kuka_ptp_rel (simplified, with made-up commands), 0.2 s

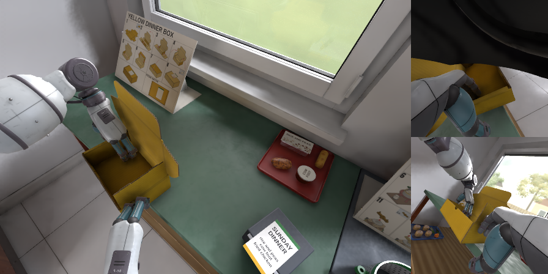R joints 84 16 -89 115 -19 -75 78, 631 244 810, 56 25 -79, 72 32 61, 69, tips 22 13 153, 29 101 155, 6 104 155. L joints 93 46 -51 55 95 -98 -98, 804 468 798, 3 10 -99, 21 97 10, 76, tips 21 -9 153, 30 -105 155, 6 -106 155. Torso joints 371. Base. Camera 551 49 1347, 61 23 -76, 42 -91 6

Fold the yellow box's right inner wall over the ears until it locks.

R: PTP_REL {A1 0.06, A2 0.04, A3 0.07, A4 0.09, A5 0.09, A6 -0.03, A7 -0.07}
R: GRIP(70.7)
R: SET_thumb({thumb_x -0.7, thumb_y 1.3, thumb_z 0.0})
R: SET_index({index_x -0.3, index_y -0.8, index_z -0.1})
L: PTP_REL {A1 -0.01, A2 0.02, A3 0.01, A4 0.05, A5 0.01, A6 0.00, A7 0.03}
L: GRIP(79.5)
L: SET_index({index_x 1.0, index_y -1.7, index_z 0.5})
